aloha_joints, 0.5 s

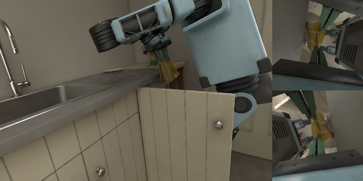R joints 125 23 -109 124 118 -58 2, 266 -22 1002, -35 20 -91, 93 -4 -37, 3. L joints 91 38 -76 129 103 -82 1, 271 63 1002, -36 -33 -87, -93 3 37, 5. Torso joints 468. Base. Camera -97 839 1064, 57 -78 -26, -82 -56 -12
[1.584, 0.660, -1.320, 2.260, 1.794, -1.427, 0.025, 0.04, 2.184, 0.405, -1.908, 2.168, 2.066, -1.016, 0.042, 0.03, 0.468, 0.000, 0.000, 0.000]

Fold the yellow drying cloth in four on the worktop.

[1.541, 0.631, -1.340, 2.092, 1.806, -1.448, -0.122, 0.00, 2.105, 0.405, -1.940, 2.019, 2.104, -1.062, -0.111, 0.00, 0.468, 0.000, 0.000, 0.000]
